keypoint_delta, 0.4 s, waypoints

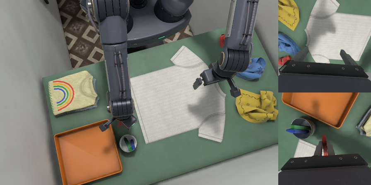R -72 885 106, -6 99 -9, -72 3 69, 15. L 281 790 248, 0 100 0, -96 0 -29, 110. Base. Camera 984, 0 97 25, 100 0 0

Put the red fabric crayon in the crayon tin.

R509465518479479439475478415 L500500500501500500501500500 B500500500
